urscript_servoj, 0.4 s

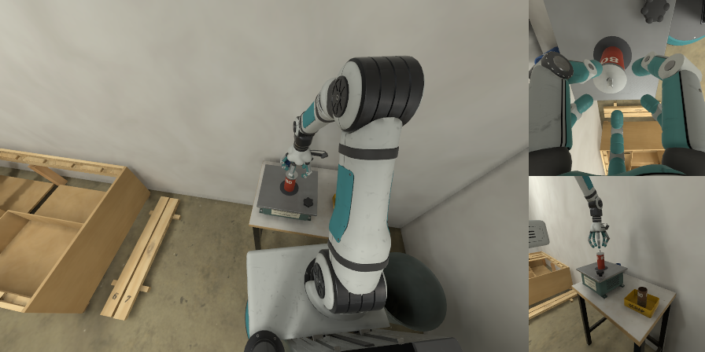R joints 2 29 114 0 37 -111, 541 -13 331, 0 0 -100, -33 94 0, 65, tips 0 -40 146, 39 -13 147, 24 33 146, -24 33 147, -39 -13 147. Torso joints 866. Base. Camera 14 181 1061, 57 -5 -82, -9 -100 0
servoj([0.0280, 0.5047, 1.9922, -0.0051, 0.6433, -1.9339])
rq_move(149)
set_thumb([0.000, -0.040, 0.146])
set_index([0.039, -0.013, 0.147])
set_middle([0.024, 0.033, 0.146])
set_ring([-0.024, 0.033, 0.147])
set_little([-0.039, -0.013, 0.147])
set_torso([0.866])
set_base([0.000, 0.000, 0.0000])

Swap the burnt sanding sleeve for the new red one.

servoj([0.1335, 0.4360, 2.1833, -0.0071, 0.5217, -2.3449])
set_index([0.040, -0.013, 0.146])
set_middle([0.025, 0.034, 0.146])
set_ring([-0.024, 0.034, 0.146])
